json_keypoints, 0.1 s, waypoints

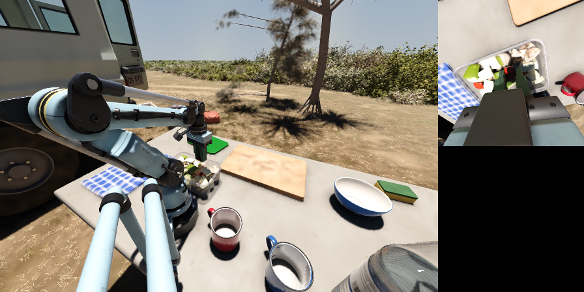R 137 150 123, 1 0 -100, 53 -85 1, 23. Camera 31 -356 489, 30 80 -52, 94 -35 0
{"arm": {"points": [135.4, 150.1, 242.6, 125.4, 168.3, 122.5, 148.2, 131.9, 122.8]}}

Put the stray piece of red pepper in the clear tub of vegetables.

{"arm": {"points": [95.8, 155.3, 222.6, 83.7, 172.2, 102.5, 107.9, 137.3, 102.7]}}
